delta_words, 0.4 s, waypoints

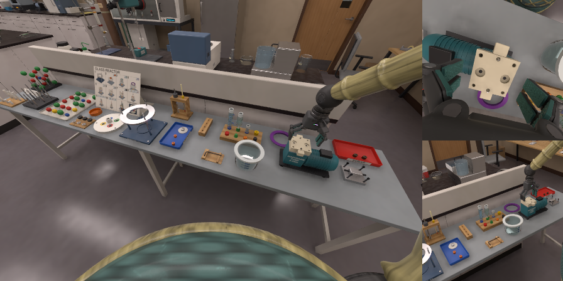R 442 524 513, 0 100 0, -94 0 33, 112. Base. Head 0 46. Camera 695, 0 72 70, 100 0 0

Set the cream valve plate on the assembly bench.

R down 36 near 1 tipaway 0 open 1 B500500500
